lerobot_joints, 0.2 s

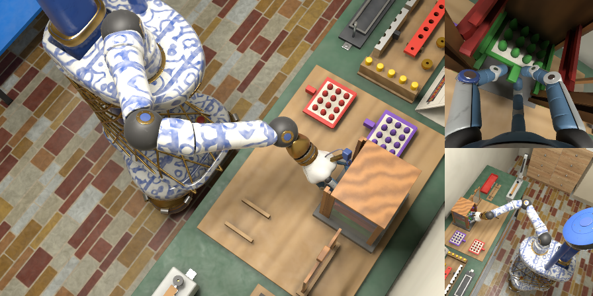R joints 44 76 73 93 58 -44 -19, 753 3 908, 74 3 -67, 1 -100 -3, 22, tips 0 -30 145, 14 4 146, -12 4 148. Torso joints 528. Base. Camera 855 -411 2305, -29 22 -93, 80 58 -11
{"j1.pos": 43.5, "j2.pos": 75.6, "j3.pos": 73.3, "j4.pos": 93.1, "j5.pos": 58.1, "j6.pos": -44.5, "j7.pos": -18.9, "grip.pos": 16, "thumb_x.pos": 0.0, "thumb_y.pos": -30.2, "thumb_z.pos": 145.0, "index_x.pos": 14.1, "index_y.pos": 3.9, "index_z.pos": 146.2, "middle_x.pos": -11.6, "middle_y.pos": 4.3, "middle_z.pos": 148.2, "t1.pos": 528.3, "forward.pos": 0.0, "left.pos": 0.0, "turn_left.pos": 0.0}

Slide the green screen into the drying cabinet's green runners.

{"j1.pos": 43.4, "j2.pos": 75.6, "j3.pos": 73.4, "j4.pos": 93.2, "j5.pos": 57.9, "j6.pos": -44.5, "j7.pos": -18.6, "grip.pos": 23, "thumb_x.pos": 0.0, "thumb_y.pos": -36.4, "thumb_z.pos": 148.2, "index_x.pos": 12.5, "index_y.pos": 14.3, "index_z.pos": 148.8, "middle_x.pos": -9.4, "middle_y.pos": 12.0, "middle_z.pos": 148.2, "t1.pos": 528.3, "forward.pos": 0.0, "left.pos": 0.2, "turn_left.pos": 0.1}
